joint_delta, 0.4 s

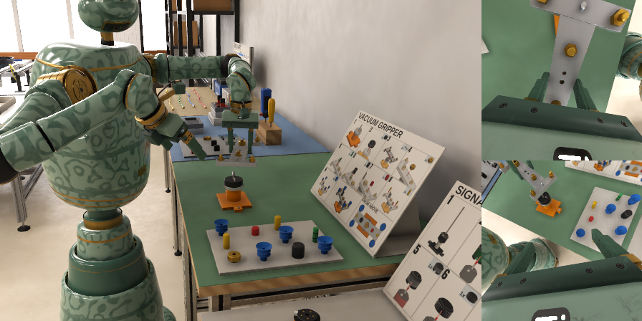R joints 18 75 5 136 126 -87 -169, 381 -252 240, 31 57 -76, 87 -49 0, 110. L joints 99 27 -93 104 -123 106 -40, 450 83 146, -1 0 -100, -99 -10 1, 48. Torso joints 323. Base. Camera 726 -1227 555, -19 93 -32, 98 21 0

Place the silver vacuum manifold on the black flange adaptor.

R499500501500500500500500 L484383532479479533725490 B500500500
